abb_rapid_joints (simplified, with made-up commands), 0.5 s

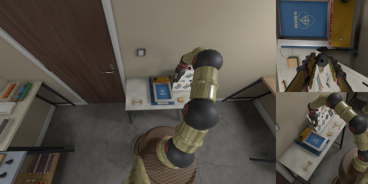R joints 15 37 31 67 0 45 -113, 692 -176 1036, 0 0 -100, 99 15 0, 34. Torso joints 421. Base. Camera 46 192 1895, 48 2 -87, 5 -100 0
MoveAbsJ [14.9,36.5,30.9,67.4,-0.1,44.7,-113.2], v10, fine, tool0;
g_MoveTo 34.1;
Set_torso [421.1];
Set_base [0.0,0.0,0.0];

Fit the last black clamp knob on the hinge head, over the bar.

MoveAbsJ [9.4,46.6,27.1,57.8,0.3,48.0,-125.9], v200, fine, tool0;
g_MoveTo 0.0;
Set_base [0.0,0.2,0.0];
